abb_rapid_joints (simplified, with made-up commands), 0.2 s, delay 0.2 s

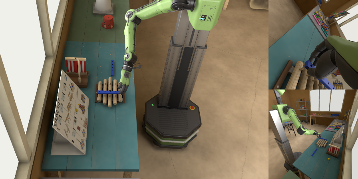R joints -29 51 95 -23 34, 377 -480 87, 19 -34 -92, 98 7 18, 14, tips 14 32 124, 23 62 125, 6 60 125, -11 43 56. Torso joints 853. Base. Camera 1688 -484 1482, -69 5 -72, -2 100 8
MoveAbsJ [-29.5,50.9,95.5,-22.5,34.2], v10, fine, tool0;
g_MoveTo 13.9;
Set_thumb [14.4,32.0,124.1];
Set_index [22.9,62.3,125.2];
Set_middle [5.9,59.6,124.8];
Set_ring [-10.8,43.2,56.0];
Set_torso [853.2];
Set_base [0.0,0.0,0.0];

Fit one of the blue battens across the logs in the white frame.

MoveAbsJ [-27.9,48.3,93.3,-21.2,31.1], v60, fine, tool0;
g_MoveTo 0.2;
Set_thumb [16.0,42.1,121.1];
Set_index [22.5,55.8,123.3];
Set_middle [5.5,55.5,122.6];
Set_ring [-10.8,43.3,56.0];
